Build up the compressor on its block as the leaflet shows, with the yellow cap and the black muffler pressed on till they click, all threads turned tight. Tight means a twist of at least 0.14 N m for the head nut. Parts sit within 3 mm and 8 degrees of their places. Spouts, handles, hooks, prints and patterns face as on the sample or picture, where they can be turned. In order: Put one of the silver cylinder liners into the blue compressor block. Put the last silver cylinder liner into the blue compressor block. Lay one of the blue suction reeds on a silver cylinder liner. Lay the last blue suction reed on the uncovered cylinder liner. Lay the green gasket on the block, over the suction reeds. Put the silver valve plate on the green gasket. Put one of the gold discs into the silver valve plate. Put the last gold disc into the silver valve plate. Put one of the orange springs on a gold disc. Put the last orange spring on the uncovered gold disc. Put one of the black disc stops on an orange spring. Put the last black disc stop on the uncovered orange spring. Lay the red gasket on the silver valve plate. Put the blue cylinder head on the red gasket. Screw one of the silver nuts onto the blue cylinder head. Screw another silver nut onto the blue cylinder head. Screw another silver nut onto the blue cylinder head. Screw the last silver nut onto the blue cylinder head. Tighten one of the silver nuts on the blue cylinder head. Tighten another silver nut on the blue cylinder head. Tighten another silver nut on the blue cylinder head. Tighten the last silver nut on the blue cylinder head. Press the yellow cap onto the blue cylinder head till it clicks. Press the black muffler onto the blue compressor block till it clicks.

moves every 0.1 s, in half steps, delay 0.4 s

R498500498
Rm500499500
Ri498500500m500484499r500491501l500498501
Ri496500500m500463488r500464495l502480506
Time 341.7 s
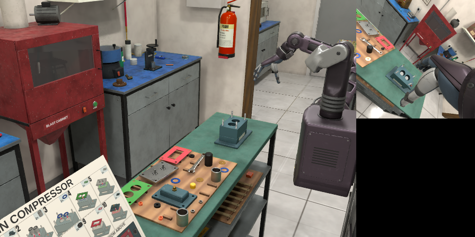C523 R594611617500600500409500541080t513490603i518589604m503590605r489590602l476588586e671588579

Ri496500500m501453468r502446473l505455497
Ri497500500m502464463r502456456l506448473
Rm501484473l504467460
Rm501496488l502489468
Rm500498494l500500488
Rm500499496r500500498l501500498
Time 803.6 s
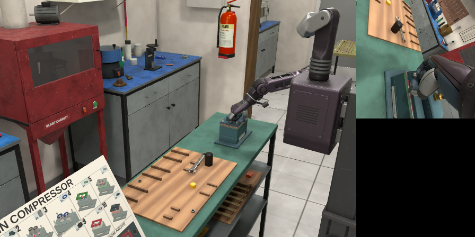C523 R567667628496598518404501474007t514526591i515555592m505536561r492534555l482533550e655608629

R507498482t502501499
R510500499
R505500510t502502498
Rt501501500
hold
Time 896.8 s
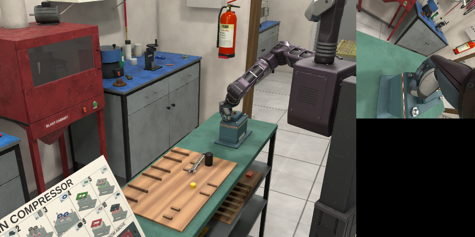C523 R554667637512599504461501592006t514525591i515552591m506536562r492534556l482533550e610586634

R515500481t501502499e498490498
R527498490t499500500e502478500
R530498498502500498500e506474502
R527498508t499499500
R517500515i500496498
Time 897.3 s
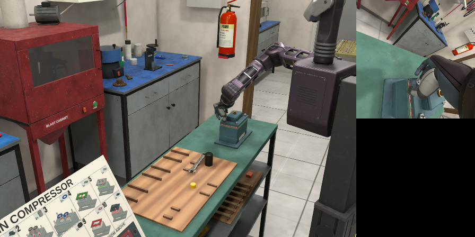C523 R550667633514599505461500592006t515526590i515553592m505536563r492534556l482533550e606586632

R503500518i500495498
R489502517500502498500m500501502
R474502508i500499500m500501503
R468502496502500498500i500501500
R473500486t502502500m500500501
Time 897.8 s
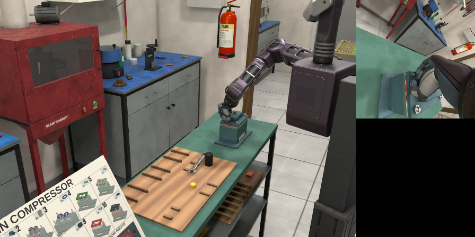C523 R555666635515599506461500592007t514526590i515554592m505536560r492534556l482533550e608582633

R481498479t504503499
R497500480500500498500t503503499m500500499
R515500483
R527498490
R532498498t499500500e517492509
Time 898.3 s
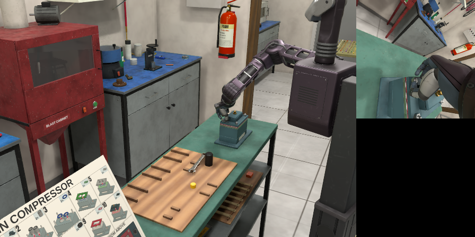C523 R550667635516599507462500592008t513524591i515553591m505537563r492534556l482533550e604584630

R529500508e515490507
R517500515i500496499e515492507
R503500518i500495499m500500501
R489502517i500496499
R474504508i500499500m500500503
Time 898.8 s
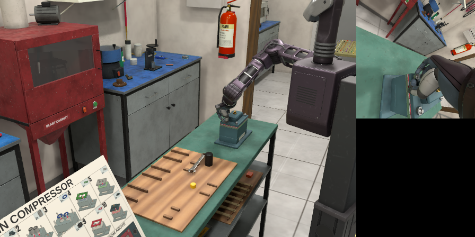C523 R554667633517598507461500592008t515526590i515557592m505537562r492534556l482533550e606582632

R470502496i500501500
R473498486m500500501
R481498479t505503499m500500499
R497500480m500500499
R515500481
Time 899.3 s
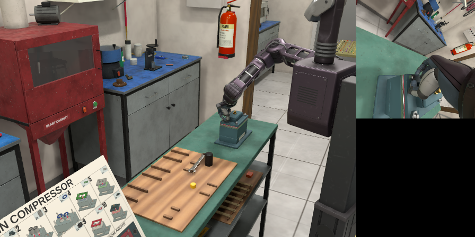C523 R553667637517598506462501592008t511524591i515552591m505536563r492534556l482533550e605583631

R527498490t500500499
R532498498t499500500
R529500510
R517500515i500495499
R503500518
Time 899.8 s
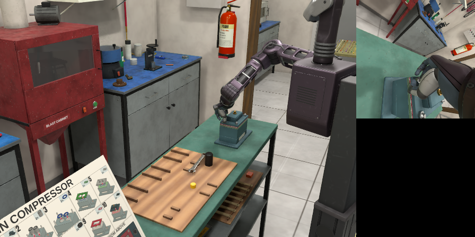C523 R551667633516598507461500592006t516526590i515554592m505536562r492534556l482533550e604583631

R489502517i500496499
R477504510i500499500m500501503e483502491
R470502496i500501500
R473498486m500500501
R481498479t504503499
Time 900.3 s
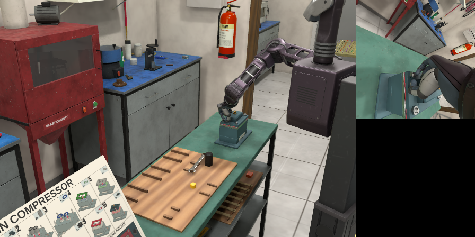C523 R555666636517598507461500592005t515526591i515553592m505536561r492534556l482533550e607583632

R497500480t503503498
R515500481
R527498490t499500500
R532498500t499500500
R529500510
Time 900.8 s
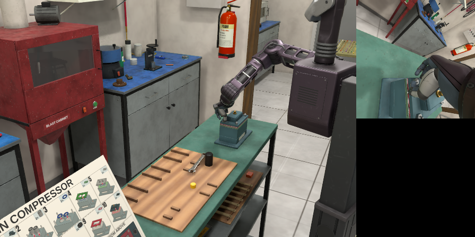C523 R550667634517598507462500592007t515525591i515553592m505536563r492534556l482533550e603584630

R517500515i500496499
R505500518i500495498
R493502518e494498496
R481504511i500499500e483500491
R470502498
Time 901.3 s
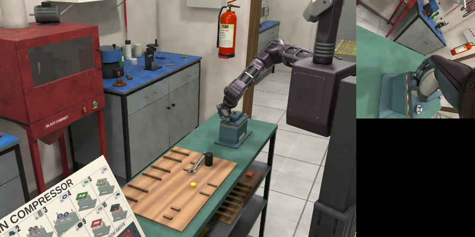C523 R554667634516598507461500592007t514526590i514556593m505536562r492534556l482533550e607583632

R471498486i500501501
R479498479t504503499
R497500480
R517500481
R527498488
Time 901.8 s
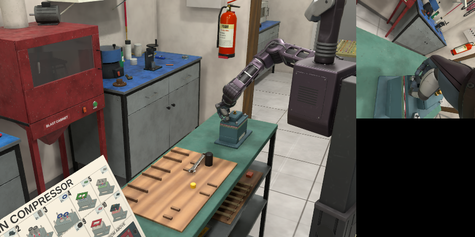C523 R552667636517598506462501592008t511523591i515553592m505536563r492534556l482533550e604583630

R532498498t499500500
R529500510
R517500515i500495498
R505500518
R493502518i500496498
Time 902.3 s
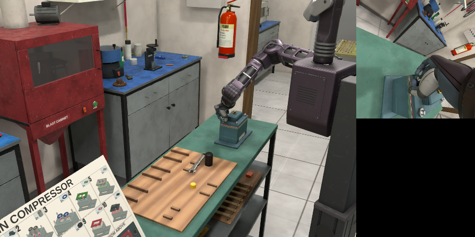C523 R552667633516598507461500592007t515526590i515557593m505536563r492534556l482533550e605583631

R481504513
R472502500i500501500
R473498486t502501500
R478498477t504503499e479496487
R495500480t504503498
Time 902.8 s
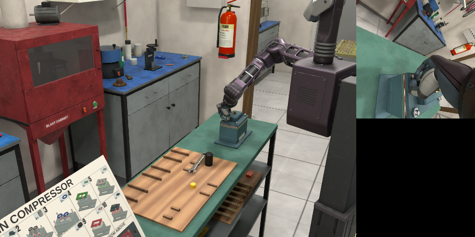C523 R554667636517598507462501592006t514526590i515552591m505536562r492534556l482533550e606584632

R515500483
R529498490t500501500
R532498498t499500500
R529500508
R517500515i500495499
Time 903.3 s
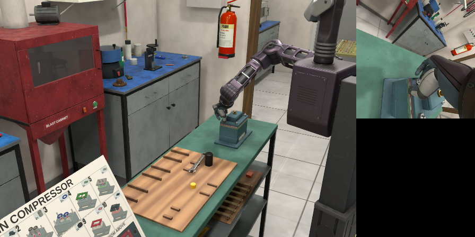C523 R550667633517598507461500592006t515526590i515553591m505536563r492534556l482533550e603583630

R509500515i500494499
R511500513m500501501
hold
Rm499501503
Ri500501500
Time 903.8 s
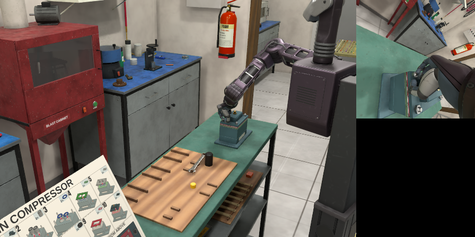C523 R554667634517598507461500592006t514526590i514555592m506536561r492534556l482533550e607583632

R500504500
R490506503m500501504
R478506505i500501500
R470504500m500501504
R469500492m500500501
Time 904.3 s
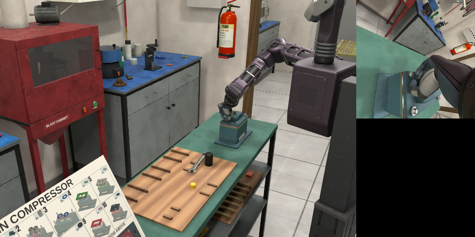C523 R556667636517598507462500592005t514526590i515552592m505536560r492534556l482533550e608582632

R477498482m500500499
R487500479t505503499
R505502482e498494498
R521500487t501501500e504490502
R530498494t499500500e517492509
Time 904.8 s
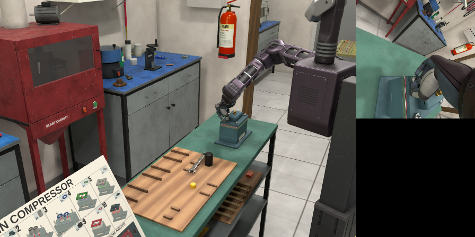C523 R552667636517598506462501592009t511524591i515553592m505537564r492534556l482533550e605584631

R530498502e519498511
R525500514e519500511
R517498521e513500507
R499500518i500496499e500502500
R487500517i500497499m500500502
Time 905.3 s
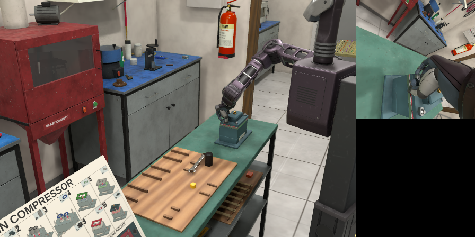C523 R553667633516598506461500592007t515526590i515556592m505537562r492534556l482533550e605583631

R476502506i500499500
R472498494
R475500484i500501500
R487502481t503504498
R507502482
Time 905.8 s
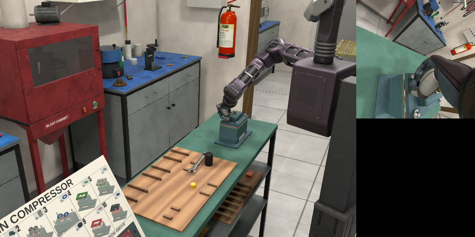C523 R553667637517598506462501592008t513524591i515552591m505537562r492534556l482533550e605583631

R523498482t501501500
R532496492
R530498504t499499501
R523500512t499499500i500495499
R509500515
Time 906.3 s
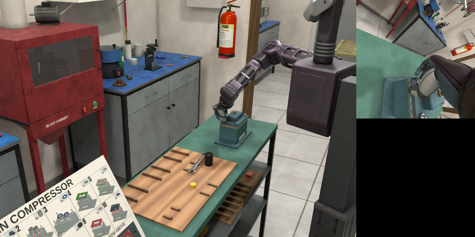C523 R551668633517598506462500592006t515527590i515553591m505537563r492534556l482533550e604584630

R499500520i500495499
R489500517i500496499
R478502505i500499499e483502491
R472500494i500501500e475498486
R475500484t502503499e475500486
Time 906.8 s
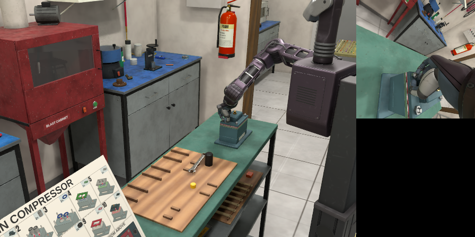C523 R554667635517598507461500592006t515526590i515554592m505536561r492534556l482533550e607583632

R485500479e487504493
R505500482t502503499
R523500484t501501500
R532498494
R530498504t500499500
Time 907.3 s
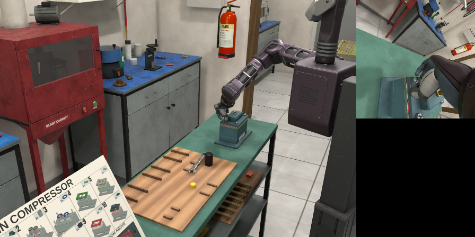C523 R550667634517598507462500592007t514525591i515553592m505537563r492534556l482533550e603583630

R525500512
R511500515i500495499
R499500518i500495498
R487500519
R478502507i500500499e477502488
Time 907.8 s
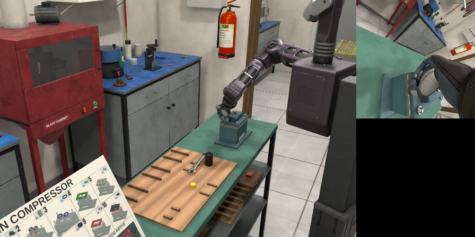C523 R554667634516598506461500592008t515526590i515556593m505537563r492534556l482533550e606583632

R472500494t500501500i500501500e475498486
R475500484i500501501e481502489
R487502481t501504499
R509502481
R525498484t500501500
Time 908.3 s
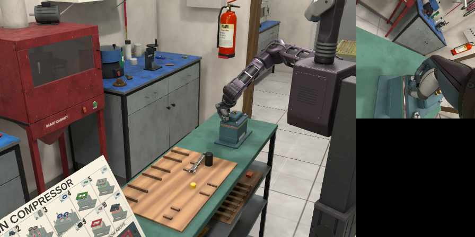C523 R553667636517598506462501592008t513523591i515552591m505536563r492534556l482533550e604583631

R530498492
R530498504t500499500
R523500512
R511500515i500495498
R499500518
